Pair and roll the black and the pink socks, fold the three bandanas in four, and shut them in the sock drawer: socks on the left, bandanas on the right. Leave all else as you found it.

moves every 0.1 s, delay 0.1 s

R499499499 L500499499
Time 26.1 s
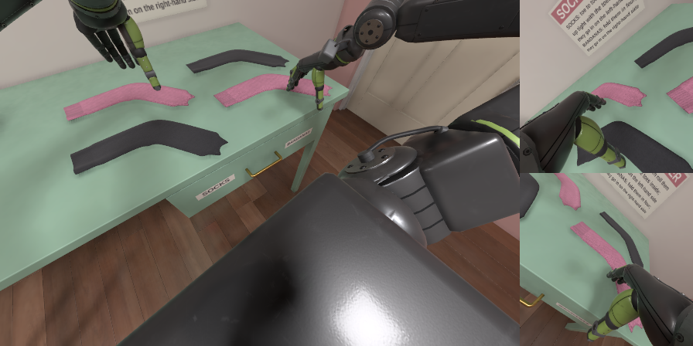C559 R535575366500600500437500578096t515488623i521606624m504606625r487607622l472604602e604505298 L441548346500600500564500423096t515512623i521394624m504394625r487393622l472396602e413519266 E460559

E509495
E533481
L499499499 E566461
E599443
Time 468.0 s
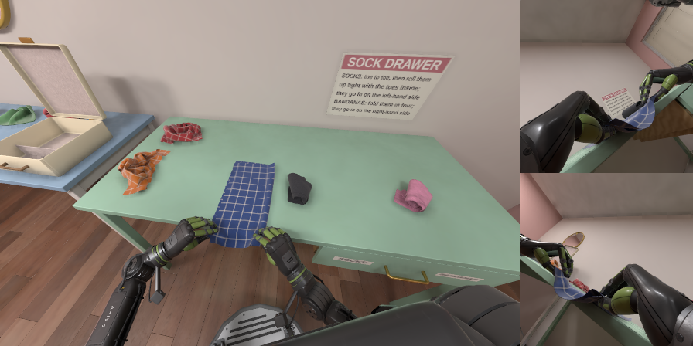C545 R501628312442540571475408531000t515539626i522552626m504550627r487547622l472549609e589616221 L465628317576541550465591477000t515464626i521451625m504449626r487453622l472451609e419623217 E488545

Lm501511494
hold
hold
hold
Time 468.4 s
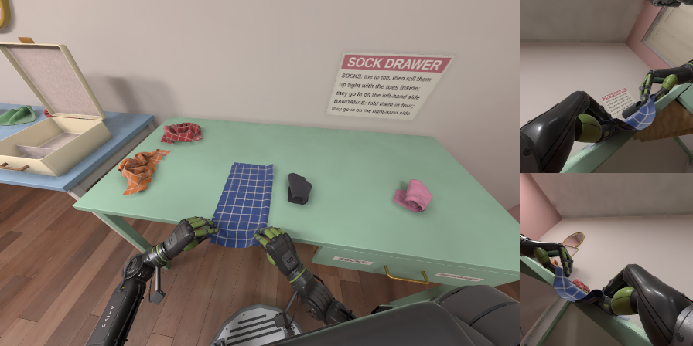C545 R501628312442540571475408531000t514540625i521552626m502549626r487547622l472549609e589616221 L465628317576541550465591477000t516459625i523448626m502451625r487453622l472452609e419623218 E488545

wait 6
R501496502498500500500 L500495502499500500500
R501491504496501500500 L501491504496499501500
R500485507493502500500 L501485508493498502500
R501480509491502500500 L501479510491498502500
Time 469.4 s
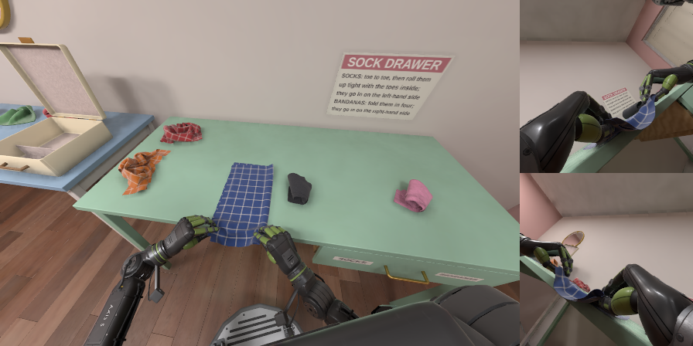C545 R501626313442542570475409534000t514541625i521552626m502549626r487547622l472549609e588616220 L465626318576543549465590475000t516459625i523448626m502452625r487453622l472452609e418623218 E488545

R501478510490502500500 L502477512491498502500e481492508
R501478512490503501500 L502478513490497503500e479490511
R502478514489503501500 L503479514489497503500
R503479516488503500500 L503479515489497503500
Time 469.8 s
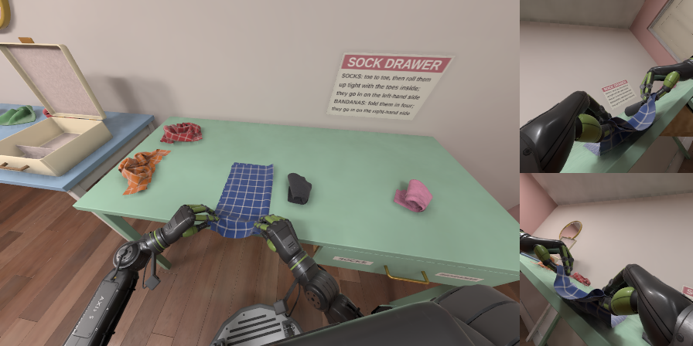C545 R502618317444552565477415548000t514541625i521552626m502549626r487547622l472549609e581617216 L466618323572553545462584461000t516459625i523448626m502452625r487453622l472452609e409619221 E488545

R503481517487503499500 L503480517488497504500
R502482518487503499500 L503481518488497504500
R502482519487503499500e469514525 L503482518488497503500
R503484519487503500500e479514535 L504483519488497504500
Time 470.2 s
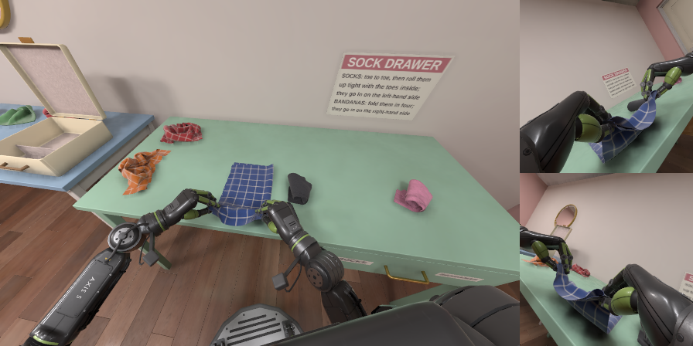C545 R503610324447563556479426564000t514541625i521552626m502549626r487547622l472549609e564622218 L467610329567564537460574446000t516459625i523448626m502452625r487453622l472452609e396610232 E488545

R504486520487502499500e485513542 L504484520488497505500
R504487521487502499500e490510549 L505486521488497505500e501490532
R503488521488502499500e495507553 L505487522489497505500e530517530
R503491521488502498500e499504555 L505488522489497505500e562538532
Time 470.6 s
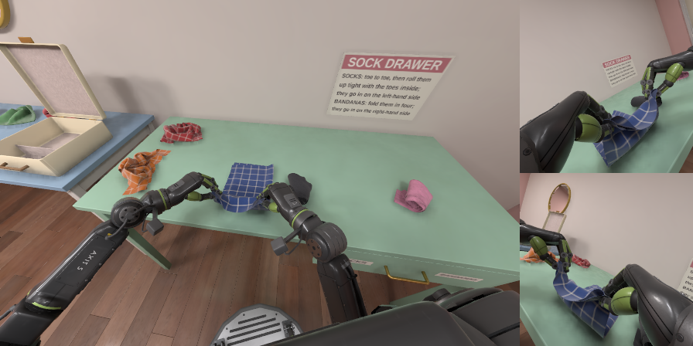C545 R504604332449574545481440578000t514541625i521552626m502549626r487547622l472549609e557628236 L469604338561575527457560432000t516458625i523448626m502452625r487453622l472452609e392602246 E488545

R504491522487502498500e503499557 L503491522488497505500e576535536
R504490522488502498500e505494556 L503491522488497505500e570517539
R503492517490502499500e506492544 L503493517490498504500e549503532
R502494511493501499500e505493530 L503494510494499503500t504466482e529497522
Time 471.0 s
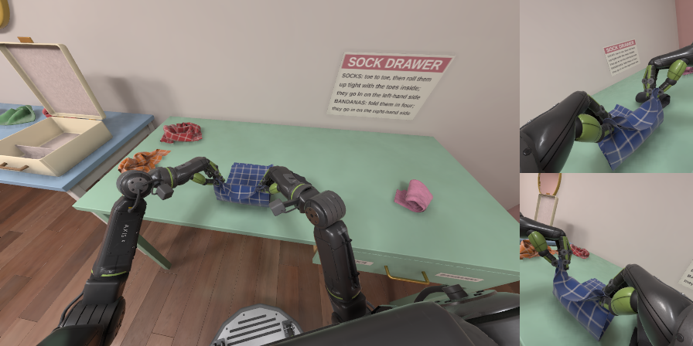C545 R505600341453582532483456588000t514541625i521552626m502549626r487547622l472549609e558627260 L470600347555582516457544421000t516458625i523448626m502452625r487453622l472452609e420614261 E488545

R501496504e503496515 L501496503497500502500e513497511
Re501499505
hold
hold
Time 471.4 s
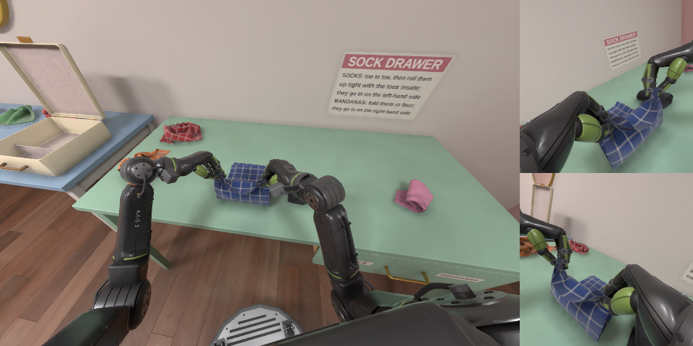C545 R506599344454584527483462591000t514541625i521552626m502549626r487547622l472549609e559626267 L470598349552585511456537418000t516458625i523448626m502452625r487453622l472452609e428613267 E488545

hold
L500499500
hold
R500499498
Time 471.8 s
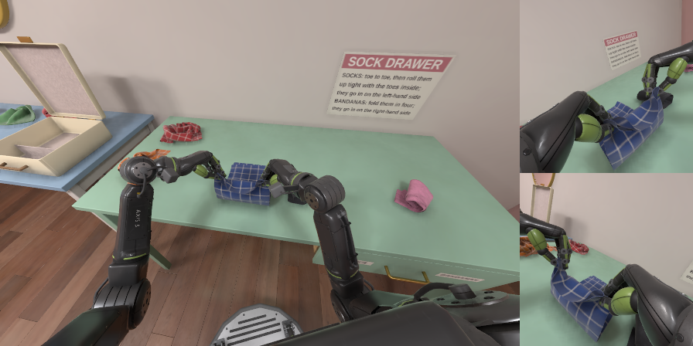C545 R506598344454584527483462591000t514541625i521552626m502549626r487547622l472549609e559626267 L470598350552585511456537418000t516458625i523448626m502452625r487453622l472452609e428613267 E488545

hold
hold
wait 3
R500499498 L500499498500499500500 B501501499
R499498497 L499499496 B502502496
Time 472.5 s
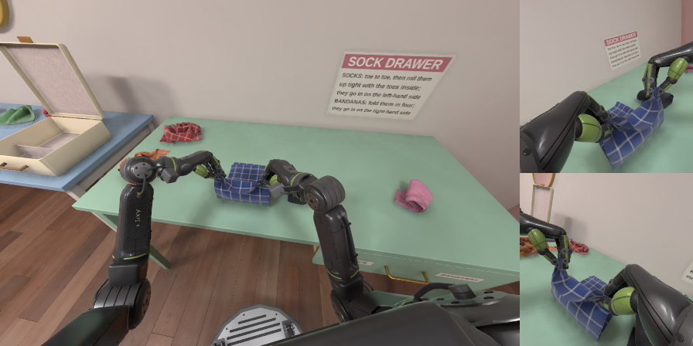C545 R506599344454584527483462591000t514541625i521552626m502549626r487547622l472549609e559626267 L470598350552585511456537418000t516458625i523448626m502452625r487453622l472452609e428613267 E488545

R498499496500499500500 L498499494500499500500e507504496 B504503493
R497499495500498500500 L497499492500498500500e511506495 B505504491
R497499494500497500500 L497499491500498500500e512507494 B507505489
R497499493500497500500 L496499489500497500500e512507493 B508506486
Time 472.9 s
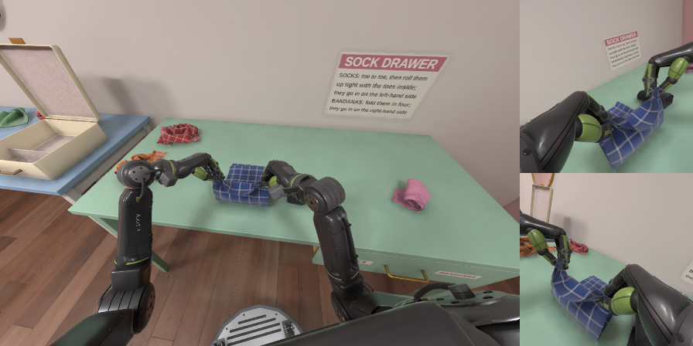C545 R505599342453584526482462591000t514541625i521552626m502549626r487547622l472549609e559626267 L469599347552585512458537417000t516458625i523448626m502452625r487453622l472452609e430615265 E488545

R497499492500497500500 L496499488500497500500e513507492 B509507484
R496499491500496500500 L496499486500497500500e514508491 B510508483
R496498490500496500500 L496499485500496500500e515508491 B511509481
R496499490500496500500 L496499484500496500500e515507490 B512509479
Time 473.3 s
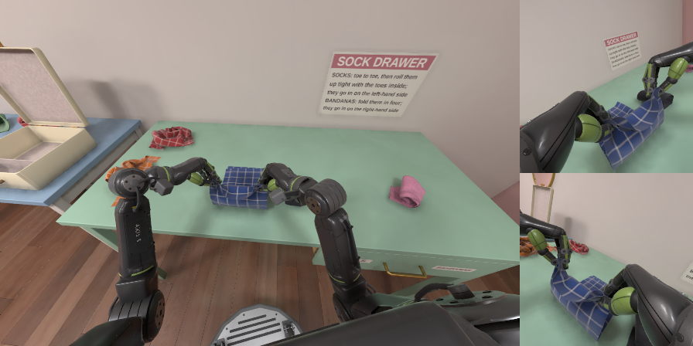C545 R503599339452584524477462589000t514541625i521552626m502549626r487547622l472549609e560626266 L468598342551584515463538415000t516458625i523448626m502452625r487453622l472452609e436618261 E488545

R496499489500496500500 L496499483500496500500e515507490 B512509479
R496499489500496500500 L496499483500496501500e514506490 B512510479
R496499489500496500500 L496499483500496501500e514505490 B512510478
R496499489500496500500 L496499483500496500500e514505490 B513510478
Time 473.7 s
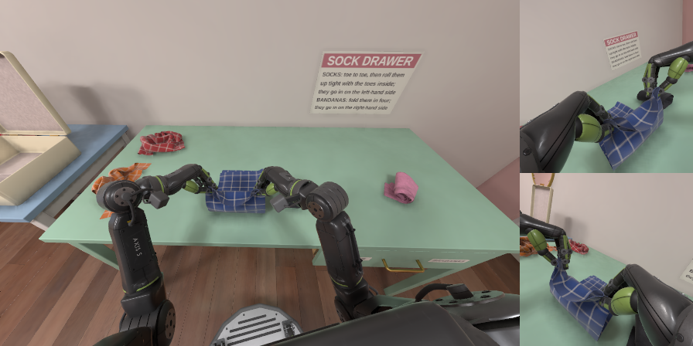C545 R502599335450584521472462588000t514541625i521552626m502549626r487547622l472549609e561626265 L465598335550585519468538413000t516458625i523448626m502452625r487453622l472452609e443621256 E488545

R497499489500495500500 L497500484500496500500e513505490 B513509479
R497499490500495500500 L497499484499496500500e512504490 B512509480
R498499491500496500500 L498499485499496500500e511503491 B511509481
R498499490500497500500 L498499486500497500500e510503491 B510508482
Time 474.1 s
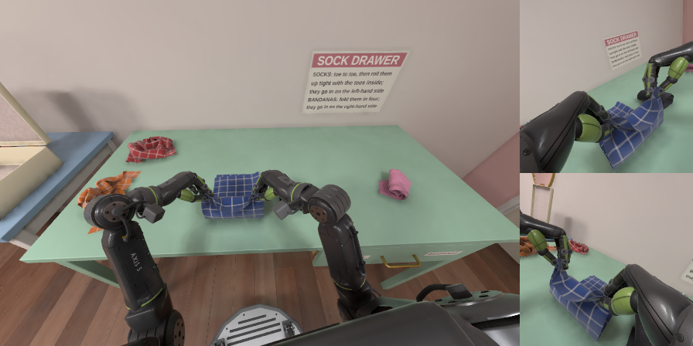C545 R500599331449584518466462586000t514541625i521552626m502549626r487547622l472549609e563626264 L464599329549585521473538411000t516458625i523448626m502452625r487453622l472452609e448623253 E488545

R498499491500497500500 L498499487500497500500e508503492 B509507484
R498499492500497500500 L499499488500498500500e507502493 B508506486
R499499494500498500500 L500499490500498500500e506502494 B507505488
R499499495500498500500 L500499493e505501496 B505504491
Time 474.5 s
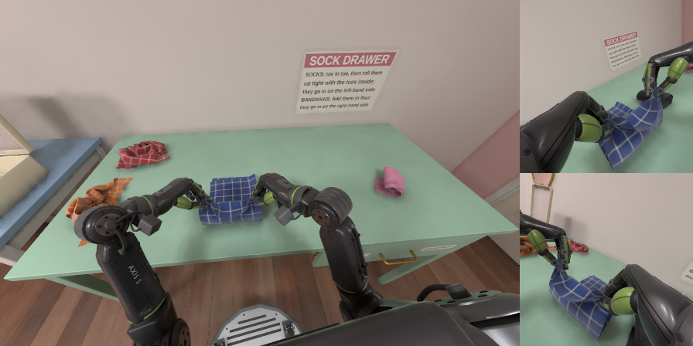C545 R499599327449584515462462584000t514541625i521552626m502549626r487547622l472549609e564626263 L463599324548584523477538410000t516458625i523448626m502452625r487453622l472452609e452625249 E488545

R500499496 L500499495500499500500 B504503493
L500498496 B502502496
R500499498 L500499498
hold
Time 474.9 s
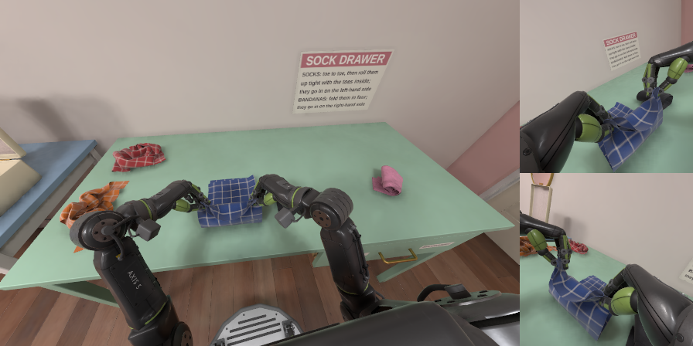C545 R499599326448584514461462584000t514541625i521552626m502549626r487547622l472549609e564626262 L463598322548584524479538410000t516458625i523448626m502452625r487453622l472452609e454625247 E488545

hold
L500499499
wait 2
E503501
E517507
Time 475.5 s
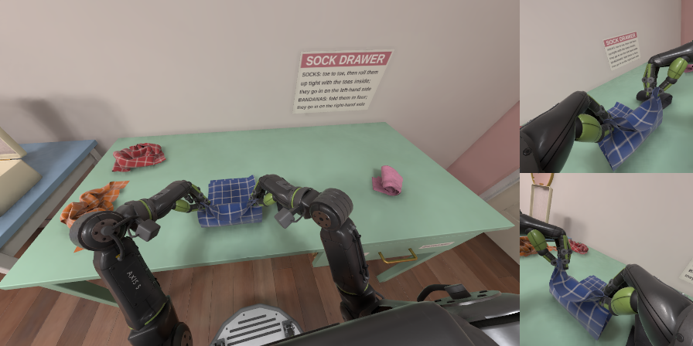C545 R499599326448584514461462584000t514541625i521552626m502549626r487547622l472549609e564627262 L463598322548584524479538410000t516458625i523448626m502452625r487453622l472452609e454625247 E488545

E538516
E550521
E542518
hold
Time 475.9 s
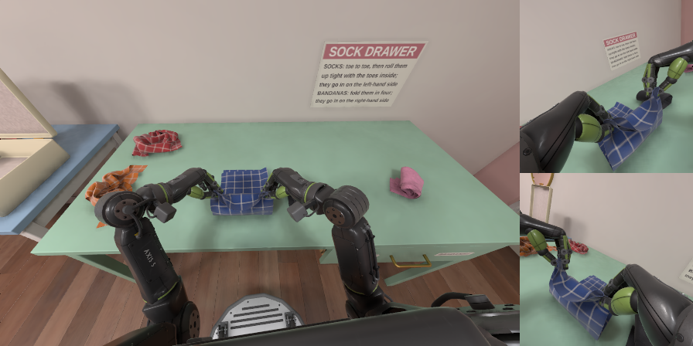C548 R510598326450584520471462588000t514541625i521552626m502549626r487547622l472549609e567626255 L474597327550584518468538413000t516458625i523448626m502452625r487453622l472452609e456624254 E495548

hold
hold
hold
hold
